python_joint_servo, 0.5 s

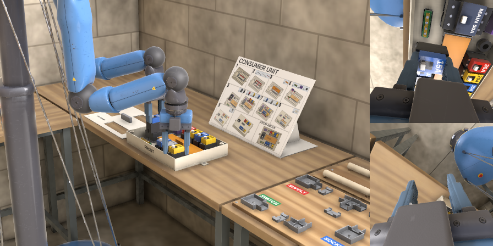R joints 35 -5 118 0 -113 75, 337 -393 143, 0 0 -100, -94 35 0, 54. L joints -44 5 104 0 -109 154, 351 -48 124, 0 1 -100, 94 33 0, 43. Torso joints 775. Base. Camera -96 -1998 850, 26 90 -35, 96 -27 0
right.servo_j([0.606, -0.089, 2.066, 0.001, -1.974, 1.317])
right.gripper.move(0.054)
left.servo_j([-0.776, 0.083, 1.814, -0.007, -1.905, 2.683])
left.gripper.move(0.043)
torso.move(0.775)
base.move(0.000, 0.000, 0.000)

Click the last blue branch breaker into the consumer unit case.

right.servo_j([0.608, -0.089, 2.065, 0.002, -1.974, 1.317])
left.servo_j([-0.828, 0.135, 1.586, -0.002, -1.724, 2.748])
left.gripper.move(0.033)
